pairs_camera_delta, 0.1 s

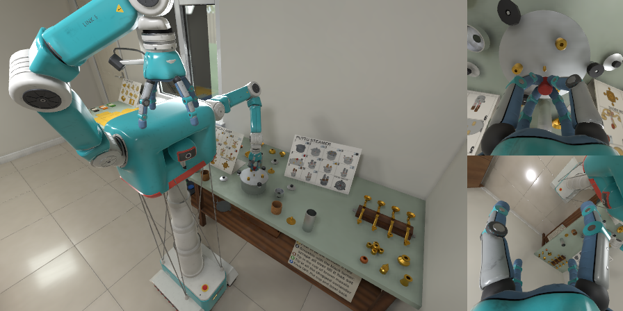R -138 -97 481, 0 83 55, 62 -44 66, 126, tips 0 -73 123, 72 0 123, 0 72 123, -72 0 123. L 133 81 1369, 1 84 55, -86 28 -42, 14, tips 0 14 122, 13 0 123, 0 -14 123, -14 0 122. Base. Camera 970, 0 -84 -55

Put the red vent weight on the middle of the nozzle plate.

R: position x=+0 y=+0 z=+0 thumb thumb_x=+0 thumb_y=+0 thumb_z=+0 index index_x=+0 index_y=+0 index_z=+0 middle middle_x=+0 middle_y=+0 middle_z=+0 ring ring_x=+0 ring_y=+0 ring_z=+0 | L: position x=-1 y=+10 z=-2 rotation rx=+0.1 ry=+0.1 rz=+0.0 grip=-14 thumb thumb_x=+0 thumb_y=-24 thumb_z=-17 index index_x=-35 index_y=+0 index_z=-29 middle middle_x=+0 middle_y=+35 middle_z=-29 ring ring_x=+34 ring_y=+0 ring_z=-28 | base forward=+0 left=+0 turn_left=+0.0
